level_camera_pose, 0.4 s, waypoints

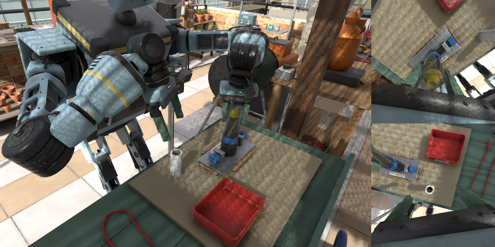R -21 355 553, 32 94 -9, -26 -1 -97, 110. L 172 404 677, 0 100 0, -99 0 11, 54. Base. Camera 566, 2 53 84, 100 -4 0
R495589388532594491474499403110 L543601419500600500401500511054 B500500500

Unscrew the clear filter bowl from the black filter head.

L543600419500600500429500430044
